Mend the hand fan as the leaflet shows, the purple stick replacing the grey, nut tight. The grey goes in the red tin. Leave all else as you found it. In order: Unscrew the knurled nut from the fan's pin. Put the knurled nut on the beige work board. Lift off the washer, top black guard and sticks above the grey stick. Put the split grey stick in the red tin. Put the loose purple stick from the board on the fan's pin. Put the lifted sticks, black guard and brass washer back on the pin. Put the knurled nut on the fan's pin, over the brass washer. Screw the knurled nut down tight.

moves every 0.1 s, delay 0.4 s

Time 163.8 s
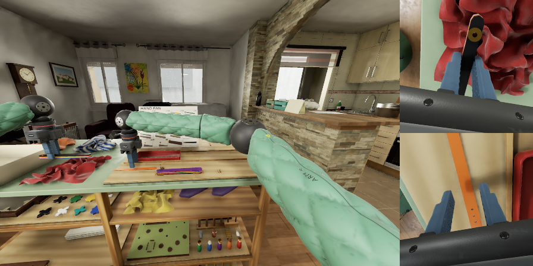C517 R415586392501600500489500599036e535535350 L341571382500600500492500600016e311558267

hold
hold
R506507499500500500491
R511515499500501500490
R510515500
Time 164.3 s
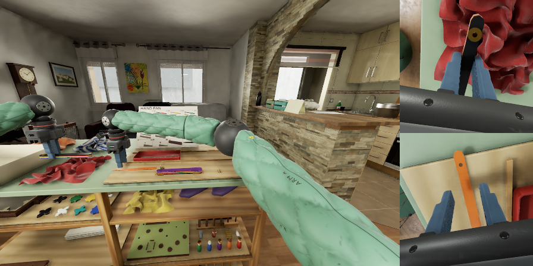C517 R408585392500600500488500599036e528535348 L342570382500600500492500600016e311558267

R504510499
R501505499
hold
R501499499
hold
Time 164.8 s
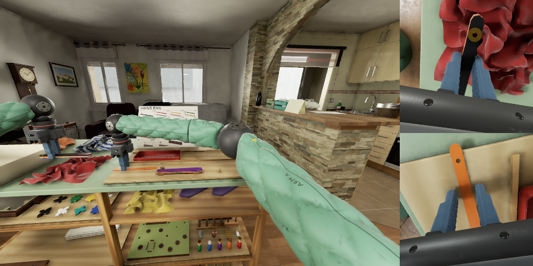C517 R411591392500600500489500599026e531538350 L342571382500600500492500600016e311558267

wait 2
R501499499500500500497
hold
R501499498500500500497
hold
R501499499500500500497
hold
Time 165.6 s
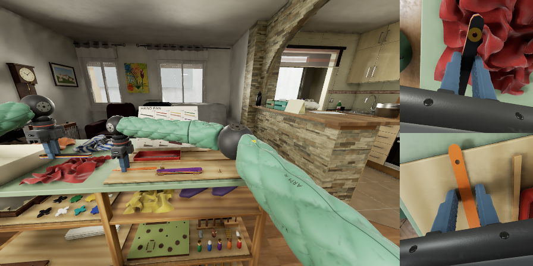C517 R410592392500600500489500599026e531539350 L342571382500600500492500600016e311558267

R501499498500500500497
hold
R501499499500500500497
hold
R501499499500500500497
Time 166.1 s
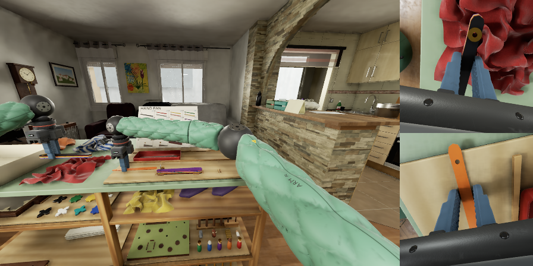C517 R410592392500600500489500599017e531539350 L342571382500600500492500600016e311558267

hold
R501499498500500500497
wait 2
R501492499
R501483499500500500497
R502471498e490489495
R505463497e492484494
R516465496e504487498
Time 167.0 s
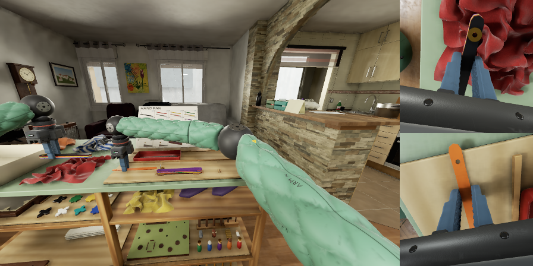C517 R410592392500600500489500599016e531539350 L342571382500600500492500600016e311558267

R529475494e520492502
R539487493e531496505
R543495491e536501506
R544498491500501500497e537504506
R544499491e537504504
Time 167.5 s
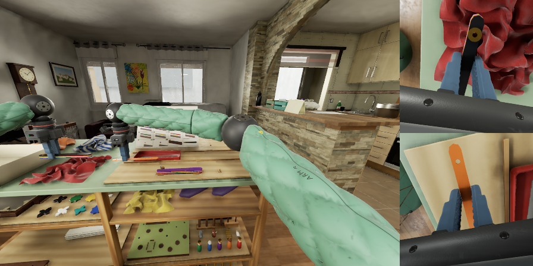C517 R417576391500600500489500599016e538529349 L342570382500600500492500600016e311558267

R544499490e537502502
R545499490
R546498490
R546499491499501500500
R543500491e534503497
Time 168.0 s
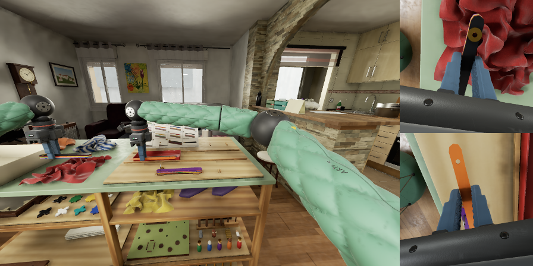C517 R440575386500600501490499600016e563527351 L341570382500600500492500600016e311558267

R537503492
R524507494500500499500
R510510497
R502506499
hold
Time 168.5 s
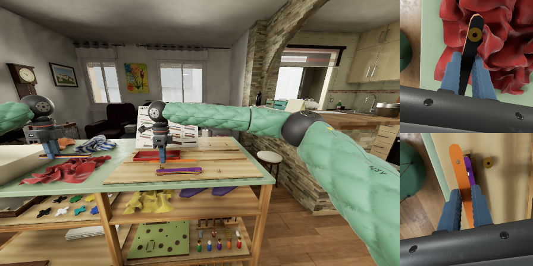C517 R463575382500600500491500600016e586528349 L341570382500600500492500600016e310558267

hold
hold
hold
R501500502
R500500505
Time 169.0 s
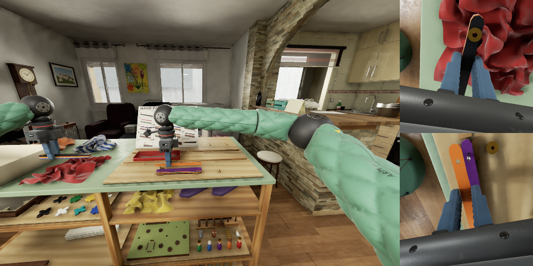C517 R466579382500600500491500600016e588530349 L341571382500600500492500600016e310558267

R500500506
R500500505
hold
hold
R501498499
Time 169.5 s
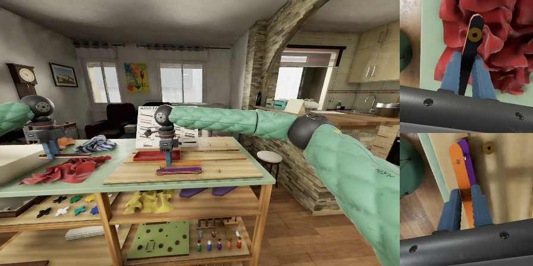C517 R466579383500600500491500600016e588530349 L341571382500600500492500600016e310558267

hold
R501499499
R501500499
R501501499
R501502498
R501502498
hold
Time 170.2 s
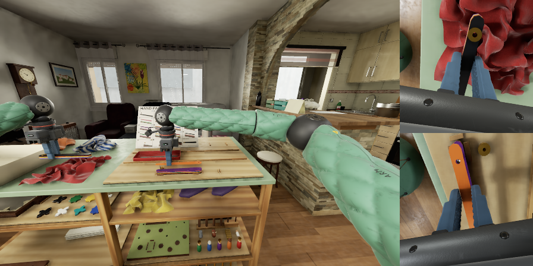C517 R465579385500600500491500600016e587531350 L341571382500600500492500600016e310558267

hold
hold
R501503499
R501507499
R501509499
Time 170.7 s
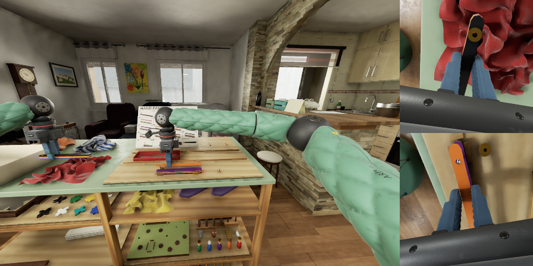C517 R466581385500600500491500600016e587532350 L341571382500600500492500600016e310558267

R500509499
R500507499
R501504499500500500514e494503502
hold
hold
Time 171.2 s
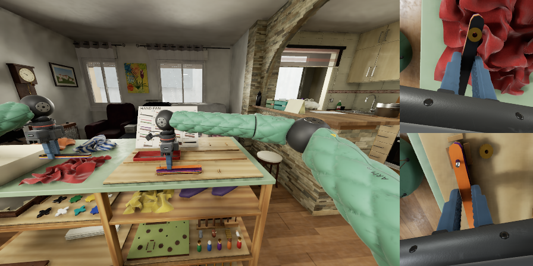C517 R466585385500600500491500600016e588533350 L341571382500600500492500600016e310558267

hold
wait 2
R496490498
R491481498
R490478498
R492481498
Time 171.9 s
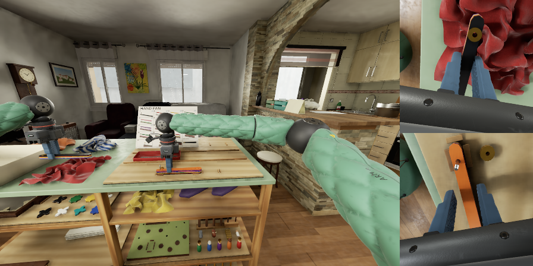C517 R466587385500600500491500600030e588534350 L341571382500600500492500600016e310558267

R496489499
hold
hold
hold
R504485498
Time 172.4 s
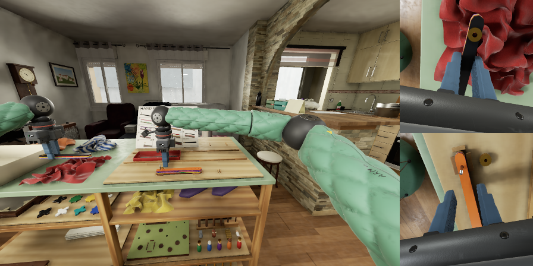C517 R461579384501600500491500600030e583530350 L341571382500600500492500600016e310558267

R510473499e501490497
R526473501e516490494
R543482502500500501503e530497493 L503498498
R553489504e540503491 L515498499
R555493504500500500504e540505490 L527498500
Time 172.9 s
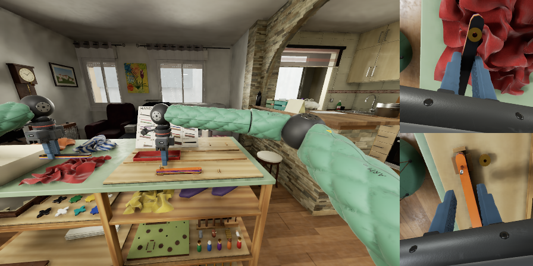C517 R462576384501600500491500600030e583530350 L341571382500600500492500600016e310558267

R554494503e537506490 L535499500
R553494503e537506488 L540499500
R553494503e536506487 L543499500e505484514
R553494503e535507486 L543499499e506483515
R554494504500500500503e534506484 L544498499e506482518
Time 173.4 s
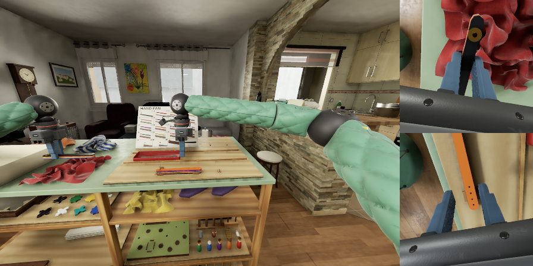C517 R483568386499600500491500600034e603526344 L347570382500600500492500600016e310557268

R550495503 L543499499e508483519
R540495502 L544499500e509481520
R526496501 L542499500
R513497500 L542499500
L542499500
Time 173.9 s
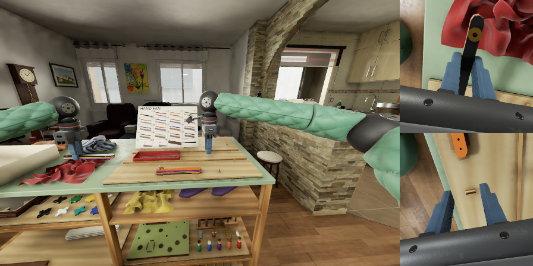C517 R512565389500600500491500600037e625528335 L369571382499600500492500600016e312550275

L544499500
L544499499e515478524
L543498499
L544498499
L544499500
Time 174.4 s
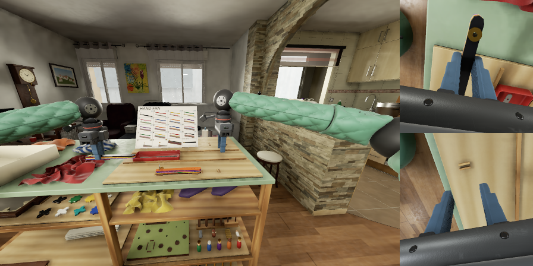C517 R524564390500600500491500600037e634529330 L392572383499600500492500600016e317541285

L543499500e520480527
L543499499e522479527
L543499499e523481527
L543499500e524483528
L544499500e526483529
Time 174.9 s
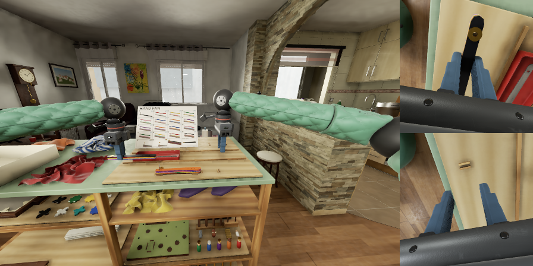C517 R524564390500600500491500600037e633529330 L415572384499600500492500600016e325531297

L542499500e527485528
L543499500e528486528
L543498499e530486528
L542500499e530487527
L533505499e525494523
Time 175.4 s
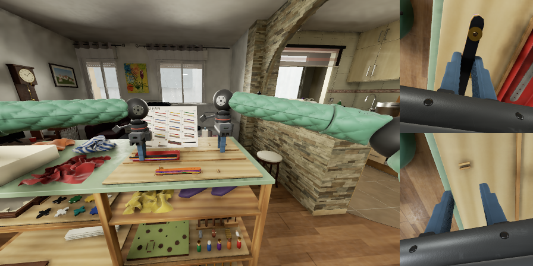C517 R524564390500600500491500600037e633529330 L439573384500600500492500600016e337520310

L524510499e519499519
L513512499
L505511499
L502506499
hold
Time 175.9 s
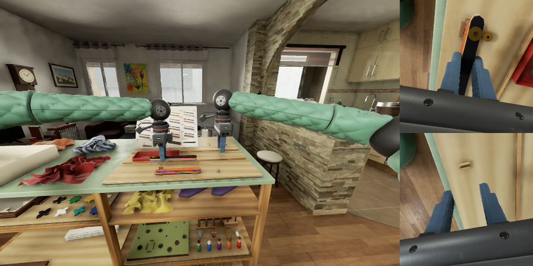C517 R523564390500600500491500600037e633529330 L460574384499600500492500600016e350512322

hold
hold
L500500499
L500502499
L501502499
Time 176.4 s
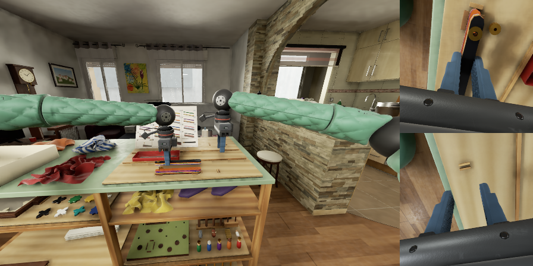C517 R523564390500600500491500600037e633529330 L464579384500600500492500600016e353513325

L501502499
hold
hold
hold
L501502498
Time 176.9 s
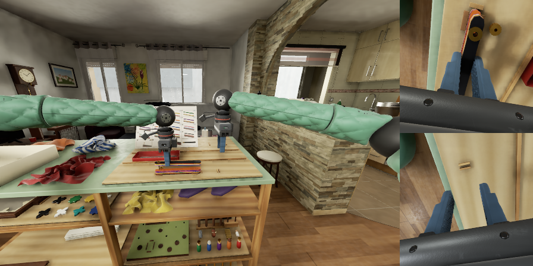C517 R523564390500600500491500600037e633529330 L464580385500600500492500600016e353513325

L501506498
L501508499
L501508499
L501506499
L501504499501500500514e504501504
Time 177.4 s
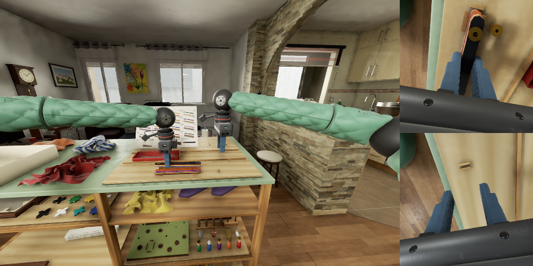C517 R523564390500600500491500600037e633529330 L464582384500600500492500600016e352514326

hold
hold
hold
hold
hold
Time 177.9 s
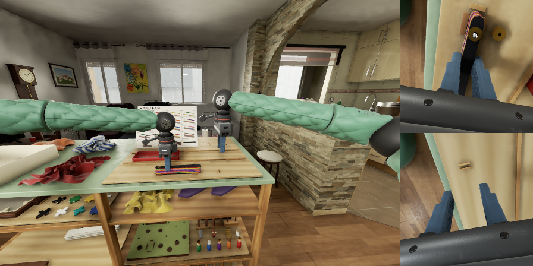C517 R523564390500600500491500600037e633529330 L464586384500600500492500600024e352515326

L500484499
L499469498500500500503
L494458497e500489494
L485455497500500500508e495490489
L469465496e483500482
L454480494500500500507e472513476
L448489493e470518474
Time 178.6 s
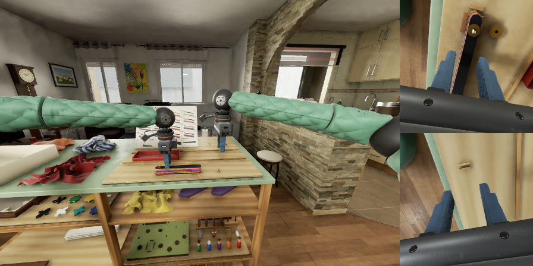C517 R523564390500600500491500600037e633529329 L463579384500600500492500600032e352513325

R498499499500499500500 L446491492500500501507e470520473
R487500500500490500500 L447491492e473521474
R473501501500479500500 L448491493499500501508e474522474
R459503502500470500500 L447492493e476523474
R449504502500464500500 L446491493500500500507e477524473
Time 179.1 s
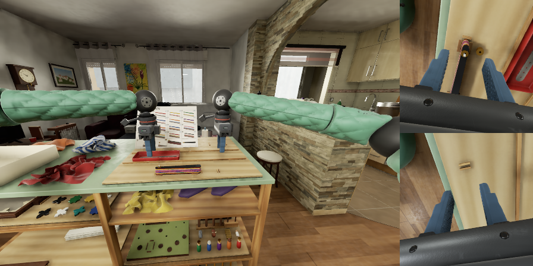C517 R523564390500600500491500600037e633529330 L444565382501600501492499600047e339515311

R445505501501461500500 L446491493e480523474
R445504502501460500503 L447491492500500501508e482524476
R447504502500461500500 L449491492e485524479
R447504502500461501500 L451491493500500501503e487521479
R447504502501461501500 L462493495e491515485
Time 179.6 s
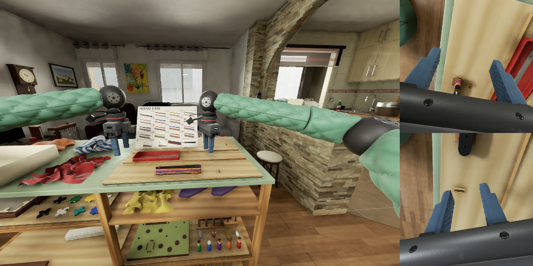C517 R503566391500600499444501583037e614532341 L412561378501600500492500600069e322531290

R447505502501462500500 L476495496
R449510501500468500500 L489496497
R454517499500477501500e453514510
R466518498501487501500 L502497499
R480514498501495501500
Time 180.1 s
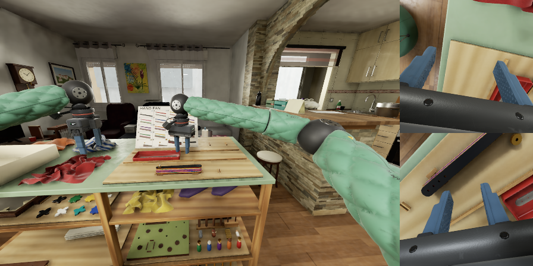C517 R473569393500600500402500522040e588536351 L387557375501600500492500600080e315542279

R492507498
R498501498
hold
hold
R501507499500500500496
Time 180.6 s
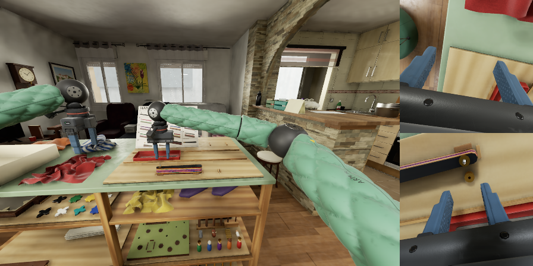C517 R455577393500600500400500492040e574540353 L386557375500600500492500600080e316542279

R501517499500500500491
R501524498
R501526498e496515503
R501521499
R501512499
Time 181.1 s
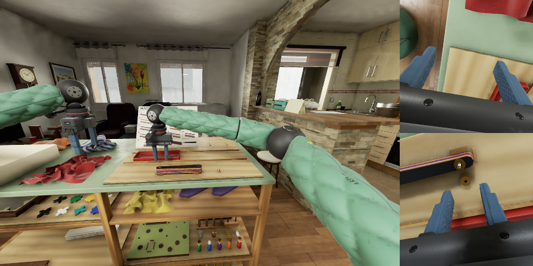C517 R454580393500600500400500492031e574541354 L386557375500600500492500600080e315542279

R501506498
R501501498500500500497
R501499499
hold
hold
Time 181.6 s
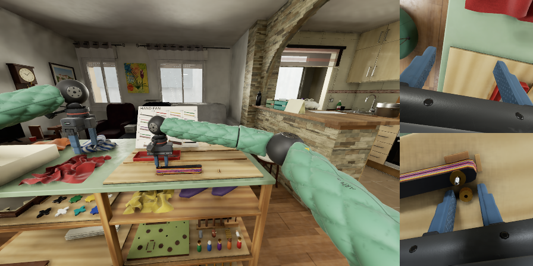C517 R454592393500600500400500492031e575547355 L385557375500600500492500600080e315542279

hold
R501498499500500500472
hold
hold
hold
hold
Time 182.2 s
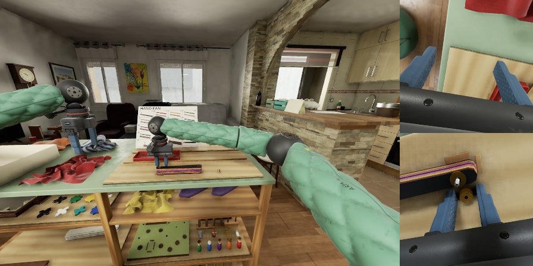C517 R454592393500600500400500492028e575548355 L386557375500600500492500600080e315542279

hold
R501489498
R501478498
R500467498
R500461495e490482498
R502472484
R503488473
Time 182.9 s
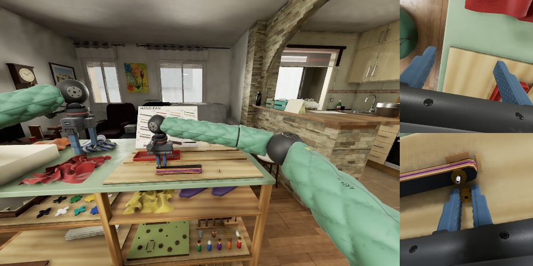C517 R454588392500600500400500492015e575546354 L386557375500600500492500600080e315542279

R503501478
R502507489
R501506497
L500499499
hold
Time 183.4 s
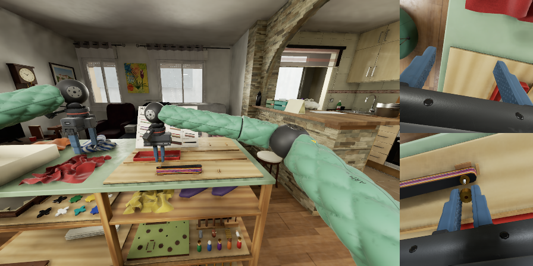C517 R455577384500600500400500492015e576540354 L386557375500600500492500600080e315542279

R501498498
hold
hold
hold
R501499499
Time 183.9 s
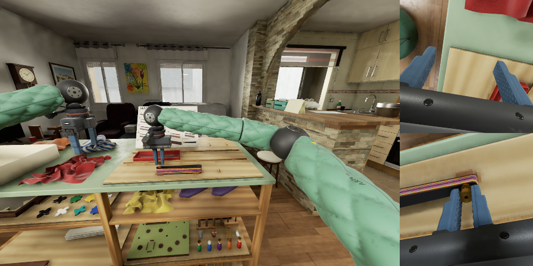C517 R455579384500600500400500492015e577541354 L385557375500600500492500600080e315542279

R501502499
R501505499500504500500
R501504499500522500500e497499500
R501501499501540500500
R501499499501548500500
R501499499500550500500e494496500
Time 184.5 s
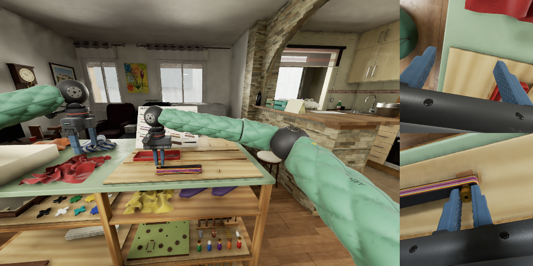C517 R455580384500600500400500493015e577542354 L385557375500600500492500600080e315542279

R501499499500551500500
R501499499500551500500e495492499
R501499499500551500500
R501499499500550500500e493492499
R501499499500550500500
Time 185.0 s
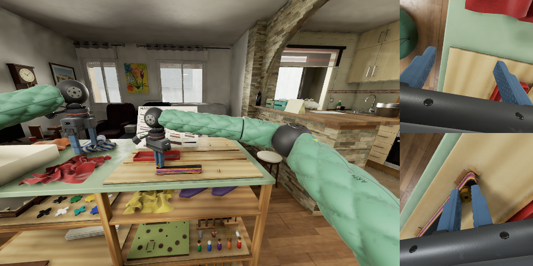C517 R455581384500600500424500566015e577539353 L385557375500600500492500600080e315542279

R501499499500551500500e494490498
R501499499500551500500
R501499499500550500500
R501499499501550500500e493490498
R501500499500550500500
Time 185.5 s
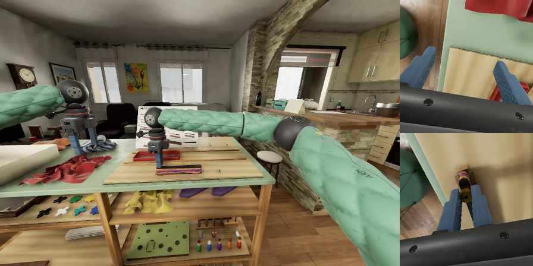C517 R455581384500600500520500598015e577531351 L385557375500600500492500600080e315542279

R501500499500551500500e493488497
R501500499500551500500
R501500499500550500500e492488497
R501500499500551500500
R501500499500551500500
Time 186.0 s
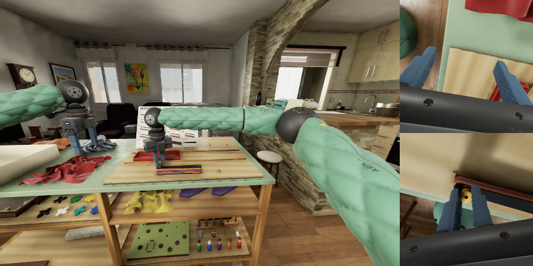C517 R455581384500600500592500540015e577523349 L385557375500600500492500600080e315542279

R501500499501551500500e491486495
R501500499501550500500
R501500499500551500500e490485494
R501500499500551500500
R501500499500548500500e489485494
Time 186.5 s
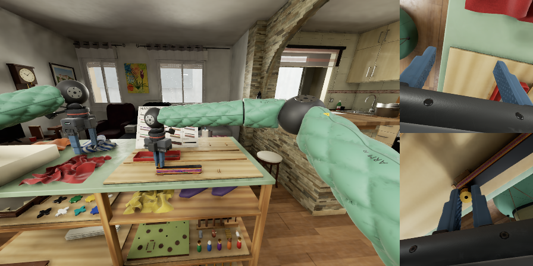C517 R455581384500600500590500456015e576517347 L385557375500600500492500600080e315542279

R501500499501534500500
R501500499501518500510
R501500499500507500500
hold
hold
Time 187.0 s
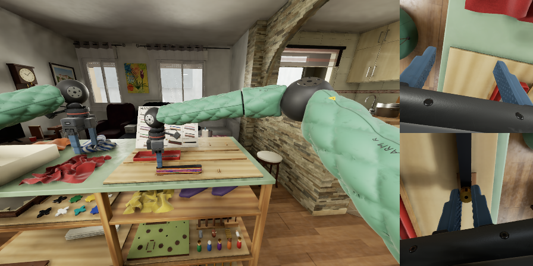C517 R455581384500600500521500402015e573506342 L385557375500600500492500600080e315542279

R501498498
hold
hold
hold
hold
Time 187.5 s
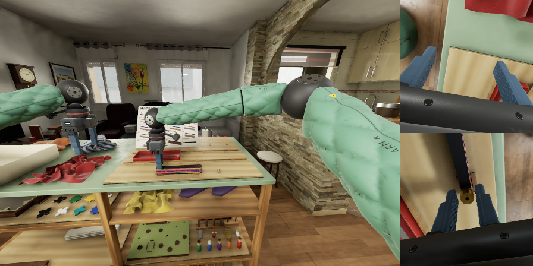C517 R455582384500600500510500401025e572504341 L385557375500600500492500600080e315542279

R501498499500477500500
R501498499500454500500e500524512
R501499499500447500500
R501498499500446500500e499525511
R501499498500444500500
R501498498500446500500e498524510
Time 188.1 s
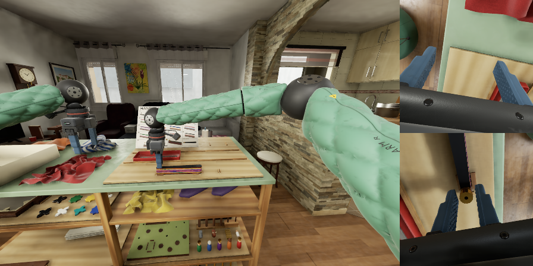C517 R455581384500600500525500403025e573506342 L385557375500600500492500600080e315542279

R501499499500445500500
R501499499500445500500e497523509
R501499499500446500500
R500498499500446500500e495520507
R501499499500444500500
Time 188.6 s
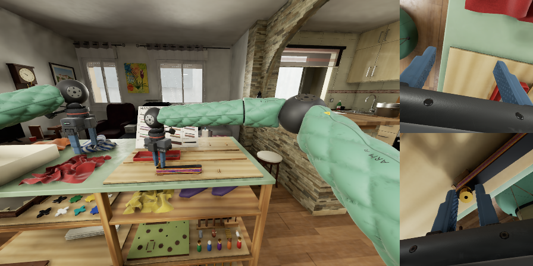C517 R455581384500600500598500482025e576519348 L385557375500600500492500600080e315542279

R501498499500446500500e495519506
R501498498500446500500
R500499498501446500500e494516505
R501499499501444500500
R501498499500445500500e494516505
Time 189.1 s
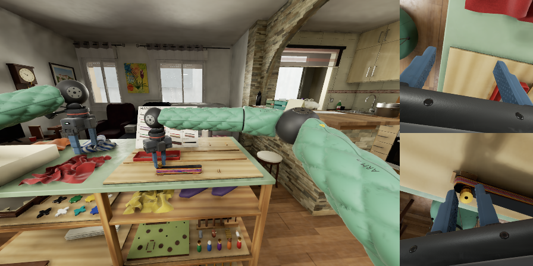C517 R455582384500600500573500569025e577527350 L385557375500600500492500600080e315542279

R501499499500446500500
R501498498500446500500e494515504
R501499498500445500500
R500497499501445500500e494512503
R501499499500445500500
